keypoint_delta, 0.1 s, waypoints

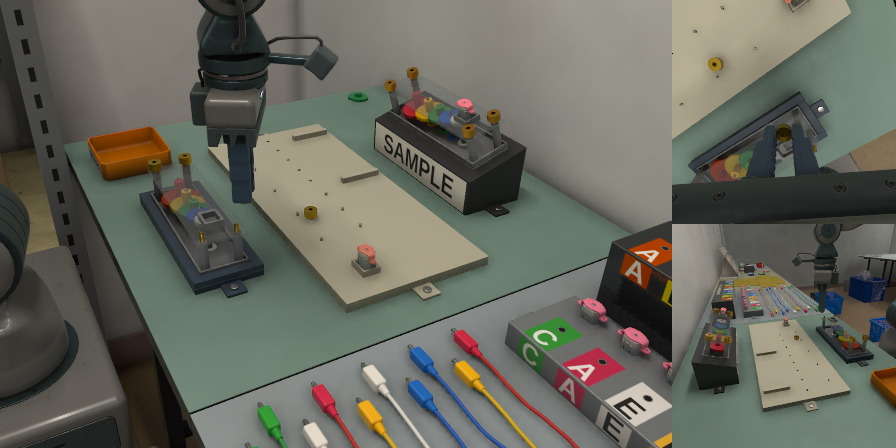R -96 354 645, 0 100 0, 0 0 -100, 15. Camera 1275, 1 53 85, 100 -1 0

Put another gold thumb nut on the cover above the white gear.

R496502492496500494504500506
